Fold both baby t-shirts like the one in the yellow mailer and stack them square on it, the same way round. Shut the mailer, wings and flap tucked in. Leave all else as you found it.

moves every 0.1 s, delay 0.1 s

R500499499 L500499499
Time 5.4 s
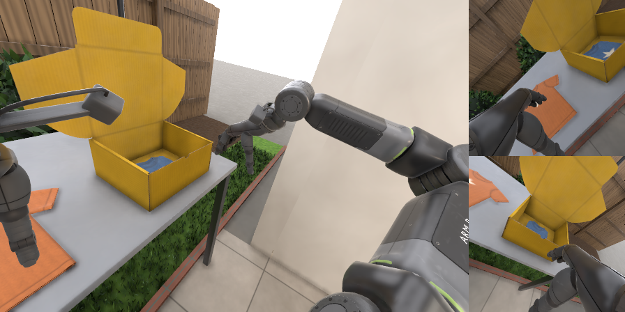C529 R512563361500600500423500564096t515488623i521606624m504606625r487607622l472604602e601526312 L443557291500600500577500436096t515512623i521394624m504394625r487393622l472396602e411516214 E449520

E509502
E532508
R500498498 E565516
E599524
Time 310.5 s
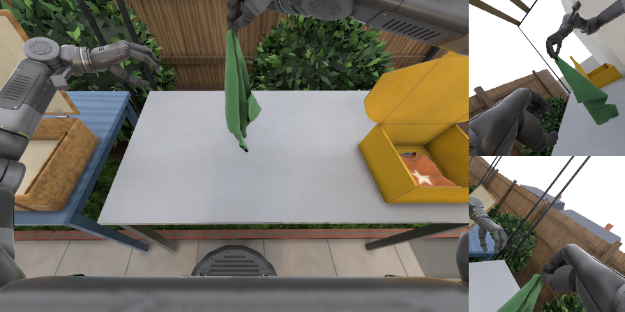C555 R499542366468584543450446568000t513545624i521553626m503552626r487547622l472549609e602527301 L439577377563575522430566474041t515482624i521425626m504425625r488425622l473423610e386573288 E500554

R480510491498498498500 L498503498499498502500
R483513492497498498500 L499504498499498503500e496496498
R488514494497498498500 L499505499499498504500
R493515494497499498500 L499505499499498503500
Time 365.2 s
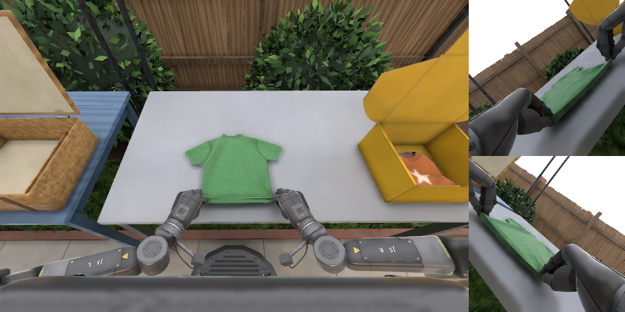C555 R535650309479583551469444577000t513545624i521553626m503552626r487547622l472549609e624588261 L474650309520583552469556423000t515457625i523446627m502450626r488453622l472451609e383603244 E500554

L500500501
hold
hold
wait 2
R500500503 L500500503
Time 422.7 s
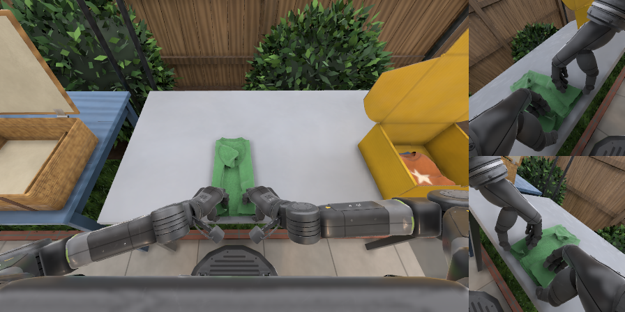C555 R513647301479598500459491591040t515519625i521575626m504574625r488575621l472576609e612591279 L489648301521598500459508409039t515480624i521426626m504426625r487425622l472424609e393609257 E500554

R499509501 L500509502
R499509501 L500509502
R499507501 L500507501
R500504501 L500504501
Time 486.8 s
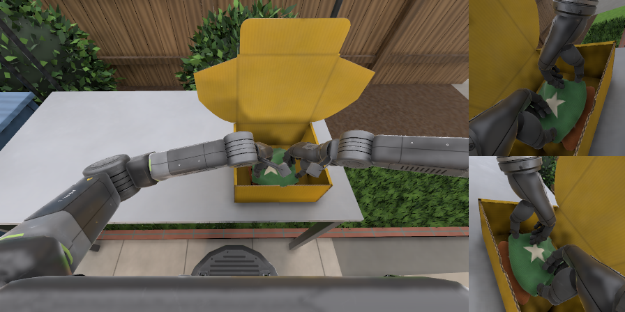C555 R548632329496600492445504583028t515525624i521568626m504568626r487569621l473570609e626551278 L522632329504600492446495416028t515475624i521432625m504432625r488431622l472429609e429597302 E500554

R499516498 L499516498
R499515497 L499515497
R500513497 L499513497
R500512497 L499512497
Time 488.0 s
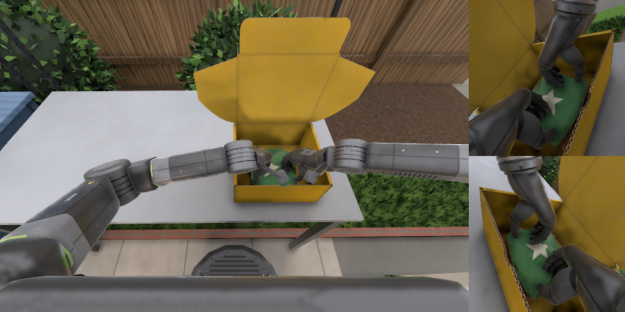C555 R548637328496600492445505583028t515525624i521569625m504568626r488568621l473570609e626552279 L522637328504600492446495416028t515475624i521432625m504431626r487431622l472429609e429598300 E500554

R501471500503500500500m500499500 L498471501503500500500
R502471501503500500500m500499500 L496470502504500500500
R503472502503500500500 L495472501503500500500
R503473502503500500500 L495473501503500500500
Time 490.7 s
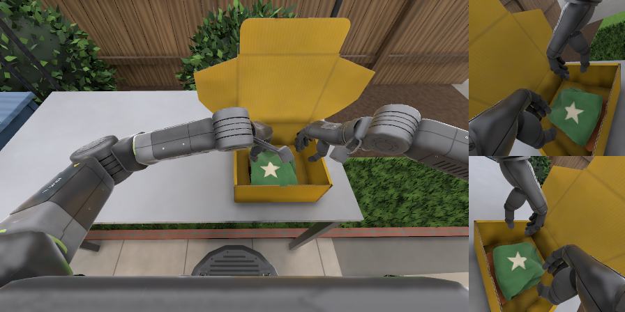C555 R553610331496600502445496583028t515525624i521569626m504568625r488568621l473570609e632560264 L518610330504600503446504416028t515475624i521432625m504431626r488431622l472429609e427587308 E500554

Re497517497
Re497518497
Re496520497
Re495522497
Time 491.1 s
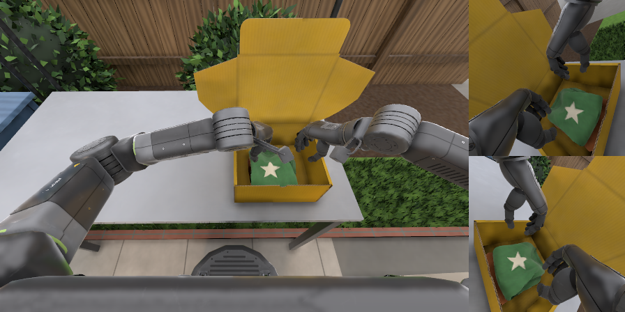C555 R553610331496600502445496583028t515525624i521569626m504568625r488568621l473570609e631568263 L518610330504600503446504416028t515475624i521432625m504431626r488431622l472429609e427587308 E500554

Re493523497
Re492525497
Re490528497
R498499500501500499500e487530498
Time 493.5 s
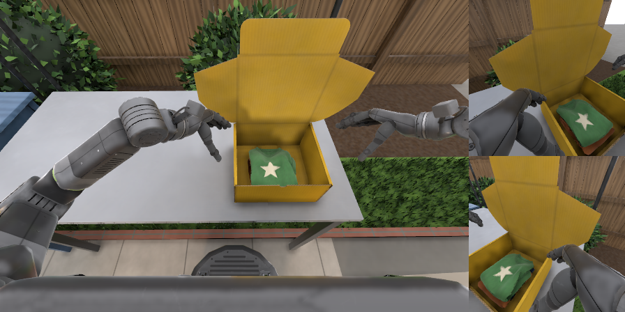C555 R582599335446584492482498598096t515488623i521604625m504606626r487607622l472604602e630582242 L492599334553584492483502401096t515512623i521394624m504393626r488393621l472396602e394594284 E500554

R530496510499509514500 L469496511499491485500
R528497511498509515500 L470497511499491485500
R525497512498509515500e492515506 L472498511498491484500
R520498512499509514500e490518508 L476499511499491485500e485497475
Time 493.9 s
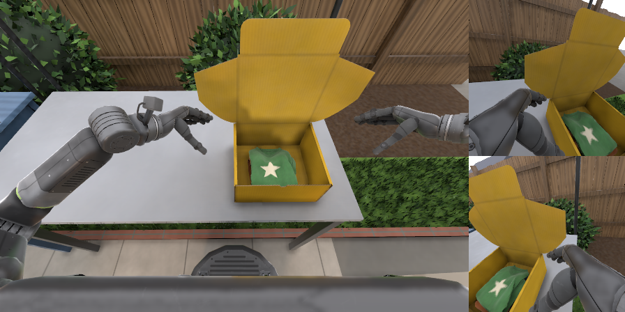C555 R596597340427568499496498600096t515488623i521604625m504606626r487607622l472604602e628587241 L479597339573569500498503400096t515512623i521394624m504393626r488393621l472396602e384593270 E500554

R515500512499508514500 L480500510499491486500
R511501512499507513500 L484501509500492487500
R508501511501506510500 L488502509501494489500
R507501510501506509500 L490502510501495491500
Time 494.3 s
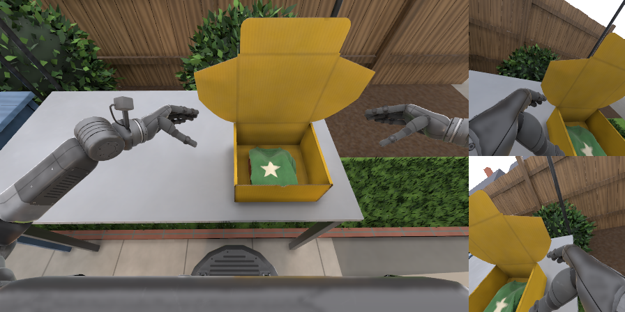C555 R602596344416553506507499600096t515488623i521604625m504606626r487607622l472604602e624593244 L471596343584554508509500400096t515512623i521394624m504393626r488393621l472396602e379593260 E500554

R506501510501506509500 L492502510501495491500
R505502511501505508500 L493502511502495491500
R504502510502505507500 L494503511502495492500
R503502510502505508500 L494502511501495492500
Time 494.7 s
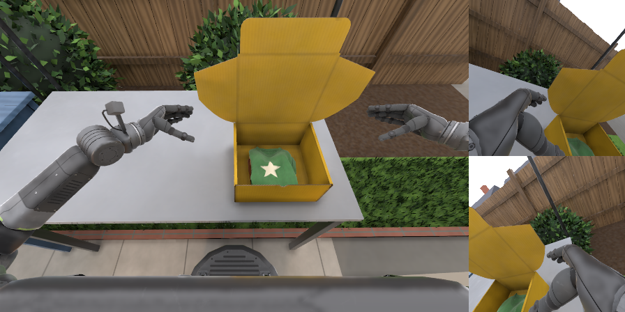C555 R605597349410540515516500599096t515488623i521604625m504606626r487607622l472604602e621597247 L468596348590540516517501402096t515512623i521394624m504393626r488393621l472396602e380596256 E500554

R503502511501505508500 L497502511501495492500
R503501512501504507500 L498502512501495493500
R502500513501503506500 L500501513501496494500
R500500515501502504500 L501501515501498496500
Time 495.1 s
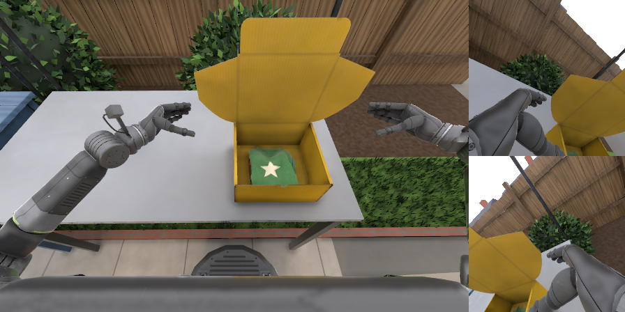C555 R607597354407529522523500597096t515488623i521604625m504606626r487607622l472604602e618601249 L466597353593530523524500403096t515512623i521394624m504393626r488393621l472396602e384601255 E500554

R498500519 L503500518
R496499519500501500500 L503499519
R493499516 L503500516
R491499510 L504499511
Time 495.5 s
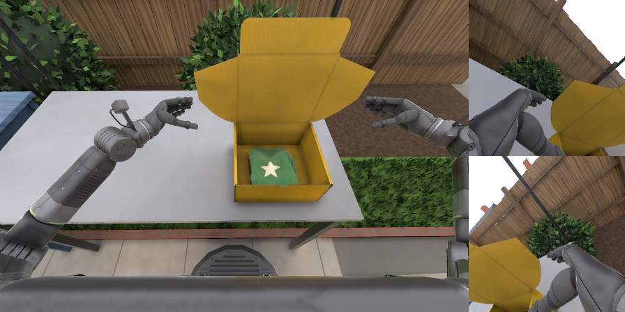C555 R607597361406525524525500597096t515488623i521604625m504606626r487607622l472604602e616601256 L467597359593526525526500403096t515512623i521394624m504393626r488393621l472396602e388603260 E500554

R489499504 L507499506
R487499501 L510499502
R485498500 L513499500
R483498499 L516499499
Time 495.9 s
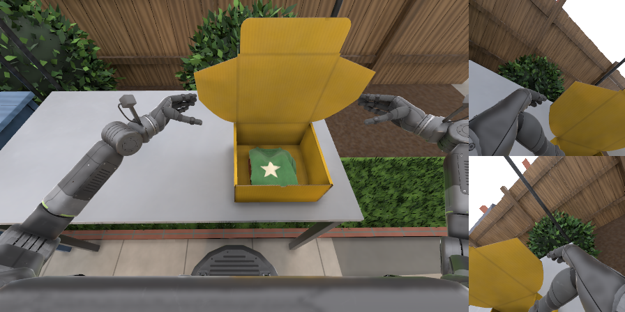C555 R602597364406526524525500597096t515488623i521604625m504606626r487607622l472604602e615602257 L471597364593526525526500403096t515512623i521394624m504393626r488393621l472396602e391605264 E500554

R481499498 L518499498
R485500498 L515500497
R492499499
R497499499 L501499499
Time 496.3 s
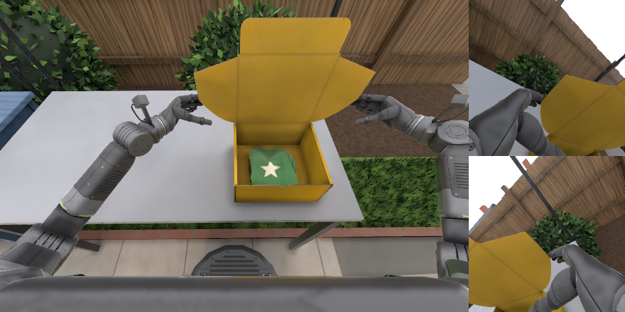C555 R596597364406526524525500597096t515488623i521604625m504606626r487607622l472604602e614604256 L478597363593526525526500403096t515512623i521394624m504393626r488393621l472396602e397610265 E500554

Ri500503499
hold
hold
Ri500501500
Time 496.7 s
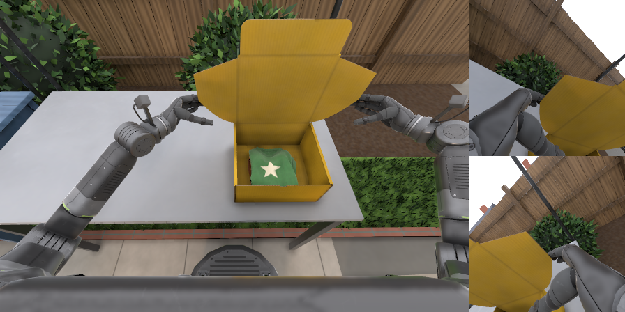C555 R595597364406526524525500597096t515488623i521606624m504606626r487607622l472604602e614604255 L478597363593526525526500403096t515512623i521394624m504393626r488393621l472396602e398610265 E500554

Ri500499500
hold
hold
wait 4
L500500492
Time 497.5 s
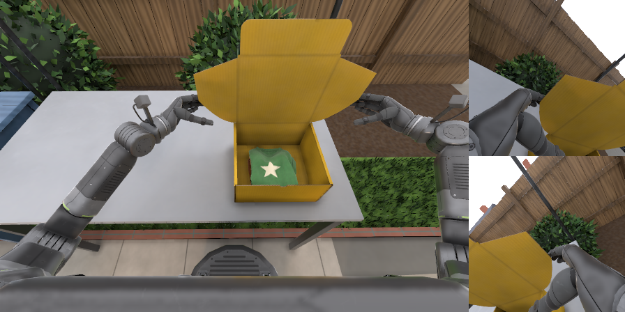C555 R595597364406526524525500597096t515488623i521605624m504606626r487607622l472604602e614604255 L478597363593526525526500403096t515512623i521394624m504393626r488393621l472396602e398610265 E500554

L501500484
L501499480
R499498499 L501499481
L502499481
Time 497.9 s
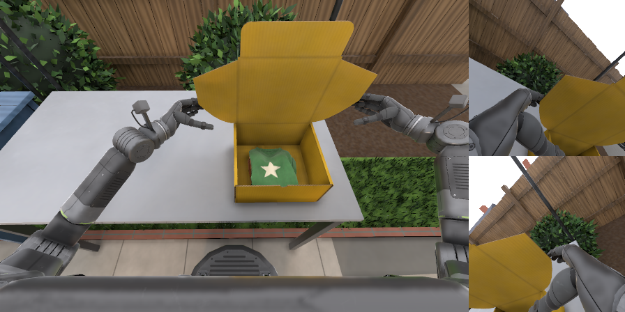C555 R595597364406526524525500597096t515488623i521605624m504606626r487607622l472604602e614604255 L478597358593526525526500404096t515512623i521394624m504393626r488393621l472396602e398612261 E500554

L504499481
L505499481
L506500483
L503500490
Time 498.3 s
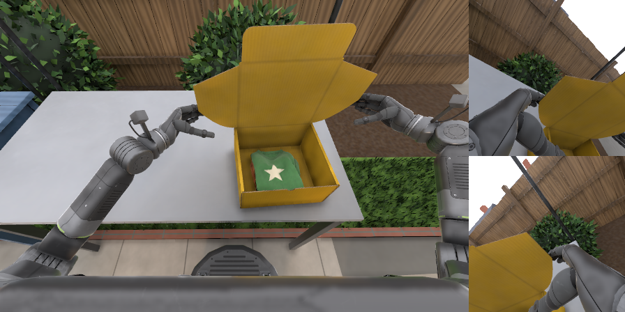C555 R595597364406526524525500597096t515488623i521605624m504606626r487607622l472604602e614604255 L480597350593526525526500404096t515512623i521394624m504393626r488393621l472396602e398614255 E500554

hold
hold
hold
Li501501500
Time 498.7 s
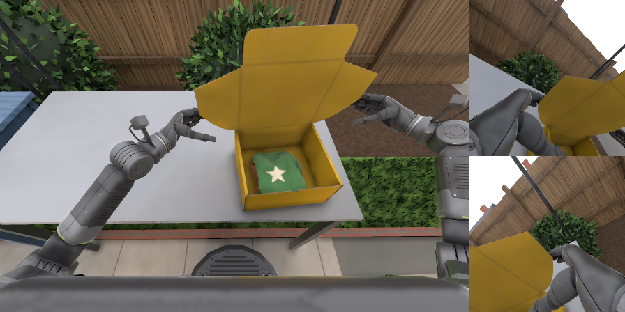C555 R595597364406526524525500597096t515488623i521605624m504606626r487607622l472604602e614604255 L481597348593526525526500404096t515512623i521394624m504393626r488393621l472396602e399615253 E500554

hold
L500500500
hold
hold
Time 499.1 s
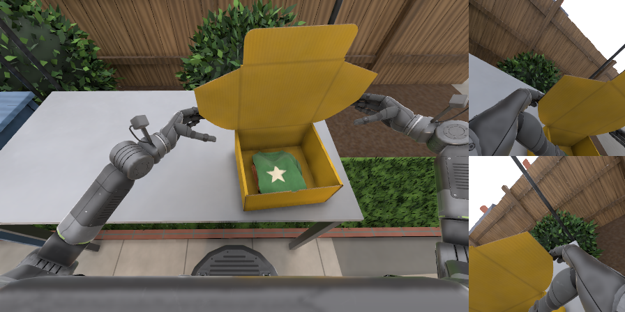C555 R595597364406526524525500597096t515488623i521605624m504606626r487607622l472604602e614604255 L481597348593526525526500403096t515512623i522395624m504393626r488393621l472396602e399615253 E500554

Li499500501
hold
hold
hold
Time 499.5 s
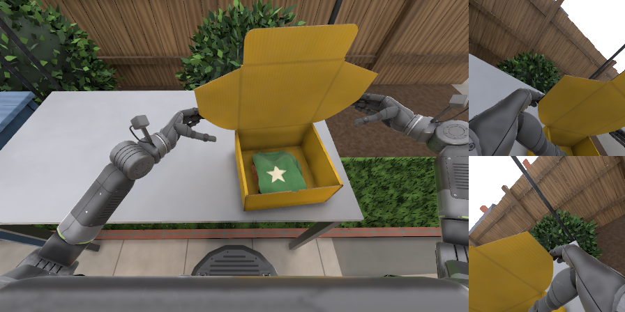C555 R595597364406526524525500597096t515488623i521605624m504606626r487607622l472604602e614604255 L481597348593526525526500403096t515512623i521394624m504393626r488393621l472396602e399615253 E500554

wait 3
Li500499499
hold
Li500498499
hold
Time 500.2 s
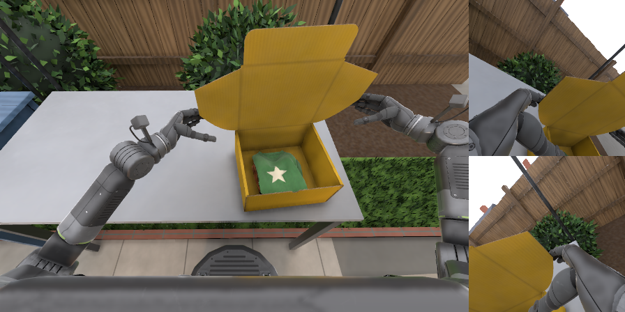C555 R595597364406526524525500597096t515488623i521606624m504606626r487607622l472604602e614604255 L481597348593526525526500403096t515512623i521397625m504393626r488393621l472396602e399615253 E500554

Li500496498
Li500495498
hold
Li500494498
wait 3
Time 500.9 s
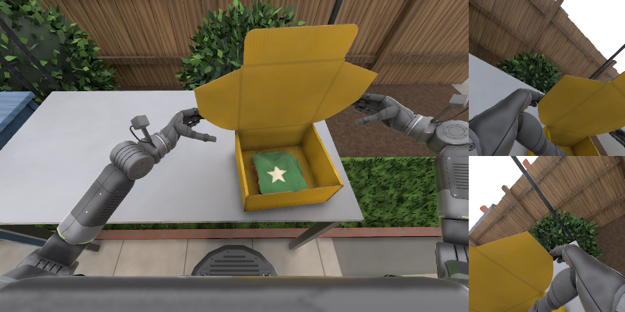C555 R595597364406526524525500597096t515488623i521606624m504606626r487607622l472604602e614604255 L481597348593526525526500403096t515512623i521392623m504393626r488393621l472396602e399615253 E500554

hold
Li500501500
Li500502501
Li500502501
Li500502501
Li500503501
hold
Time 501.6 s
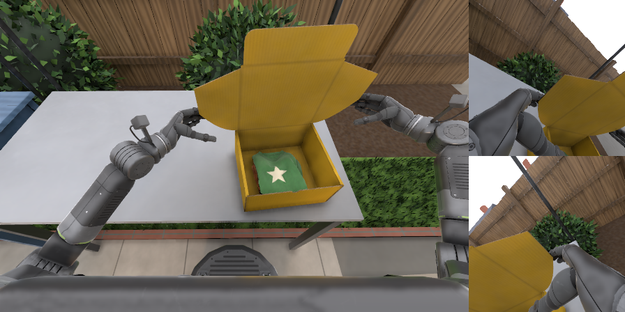C555 R595597364406526524525500597096t515488623i521606624m504606626r487607622l472604602e614604255 L481597348593526525526500403096t515512623i521392624m504393626r488393621l472396602e399615253 E500554

Li500502501
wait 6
Li501501500
hold
hold
hold
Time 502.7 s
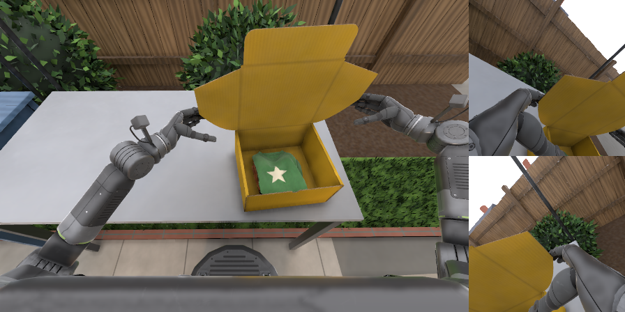C555 R595597364406526524525500597096t515488623i521606624m504606626r487607622l472604602e614604255 L481597348593526525526500403096t515512623i522395624m504393626r488393621l472396602e399615253 E500554

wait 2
Li499501500
Li499502500
hold
Li500499500
Li500499501
hold
Li500499500
hold
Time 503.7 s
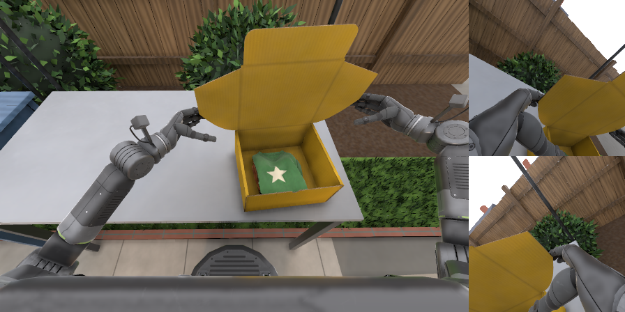C555 R595597364406526524525500597096t515488623i521606624m504606626r487607622l472604602e614604255 L481597348593526525526500403096t515512623i521394624m504393626r488393621l472396602e399615253 E500554

hold
Li500501500
hold
hold
Li500501500
Li500500501
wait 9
Li500501500
Li500502501
Li500503501
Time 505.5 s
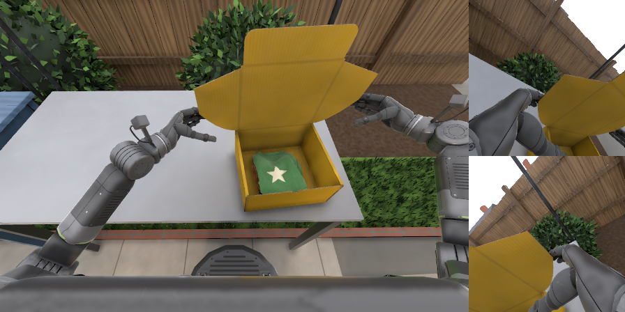C555 R595597364406526524525500597096t515488623i521606624m504606626r487607622l472604602e614604255 L481597348593526525526500403096t515512623i521395624m504393626r488393621l472396602e399615253 E500554

Li500502501
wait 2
Li501500500
hold
Rt500506501i500496501m500498499r500498500l500499501 Lt500494502i500503501m500502500r500503500l500501501
R499499500500499500500t500510502i500490502m500495500r500495500l500497502 L499499500500499500500t500489502i500502501m500505500r500506500l500503502
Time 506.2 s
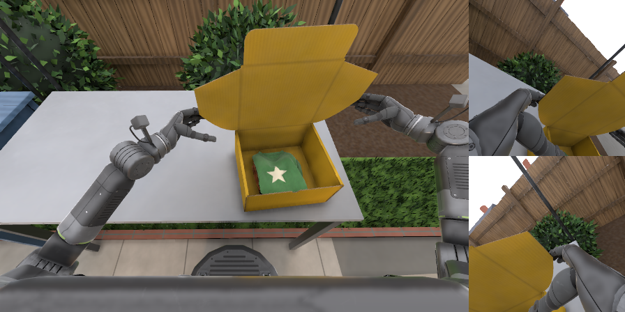C555 R595597364406526524525500597096t515488623i521605624m504606626r487607622l472604602e614604255 L481597348593526525526500403096t515512623i522395624m504393626r488393621l472396602e399615253 E500554

R498498500500498500500t500509501 L498499500r500506500
R499496501500498500500t500506500i500498500m500495500r500496500 L497497501i500501500m500504500r500506500
R500493502500498500500t500504500i500502500m500495500r500496500l500497502 L498494502t500496500i500499500m500505500r500506500l501503502
R501490502500498500500t500505500m500495500r500495500l500496502 L498491503500499500500t500497500r500506500l501504502
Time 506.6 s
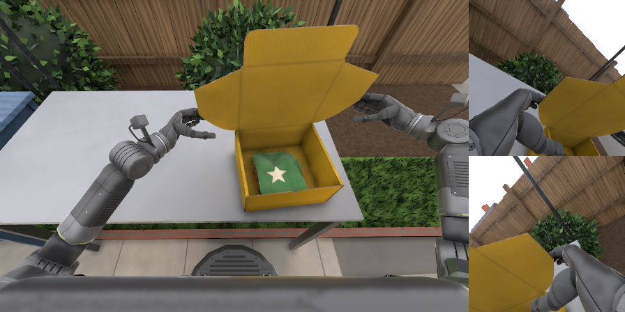C555 R595596364406525522523500597086t515499624i521598625m504601625r487601622l472601604e614603256 L480597348593526526527500404087t515501625i521399626m504399625r488401621l472399604e399615253 E500554

R501490502500498500500t500506500m500495500r500495500 L499490504t500497500i500497499m500505500r500506500
R501488503500498500500m500495500r500495500 L499488504500499499500t500497500m500505500r500506500l500502501
R501487503500498499500t500505500m500495500r500495500l500498501 L499487504t500496500m500505500r500506500l500503502
R501487503500498499500t500505500m500495500r500495500 L498487503500499500500m500505500r500506500l500504502e499496508
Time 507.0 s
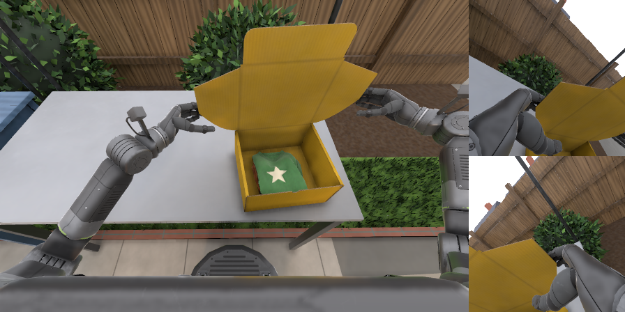C555 R596592365405525519520500598078t515504624i521600625m504594625r487595622l472598606e615601259 L480592350593526527528500404081t515497625i521398625m504405625r488408621l472403606e400615256 E500554

R501487503500497500500t500505500m500495500r500495500l501498501 L498487503t500497500m500505500r500506500
R500486503t500504500m500495500r500495500l501496501 L498486503500499500500t500497500m500505500r500506500
R500486503500498500500t500504500m500495500r500495500l500496502 L498486504t500497500m500505500r500505500l500504501
R500486502500498500500t500504500m500495500r500495500 L498486504500499500500t500497500m500505500r500505500l500504501
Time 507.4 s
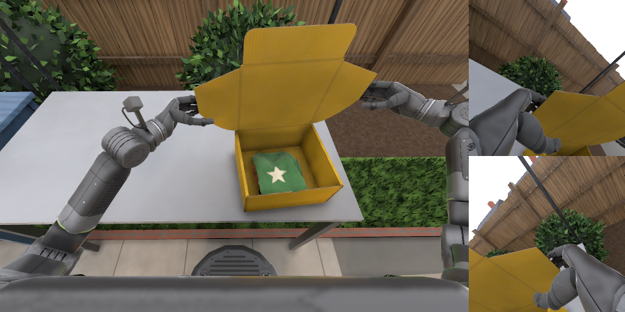C555 R596587367405526516517500599069t515510624i521600625m504588625r488589622l473594607e616598263 L480587351592526528530500404074t515494625i521398626m504411625r488415621l473406608e400614259 E500554

R501486503500498500500t500504500m500495500r500495500l500495502 L498487504t500497500m500505500r500505500
R500487503500498500500t500503500m500495500r500495500l500492501 L498488504501499500500t500497500m500505500r500505500l500507501
R500488503500498500500t500503500m500495500r500495500 L498489504t500497500m500505500r500505500l500507501
R500490503500497500500t500503500m500495500r500495500l500496500 L498490504500499500500t500497500m500505500r500505500l500506500
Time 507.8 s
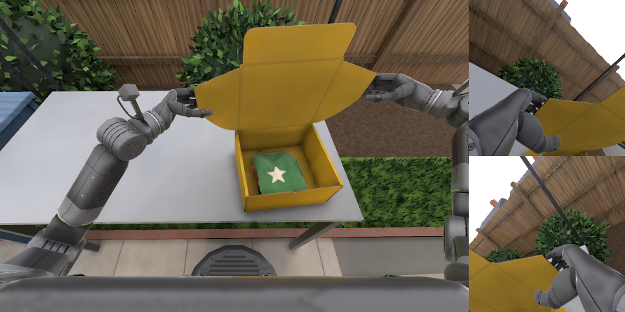C555 R597583368404525513514500599063t515514624i521600625m504583625r488583622l472588609e616595266 L480583353592526529530500405068t515491625i521398626m504416625r488420621l473412609e400613263 E500554

R500491504m500495500r500495500l500496500 L498492504t500497500m500505500r500504500l500504500
R500493504501498500500t500503500m500495500r500495500l500495500 L498494504500499500500t500497500m500505500r500504500l500504500
R500495503500498499500m500495500r500495500 L498496504t500497500m500505500r500504500l500505500
R499497503t500503500m500495500r500495500l500496500 L498498503t500497500m500505500r500504500l500505500
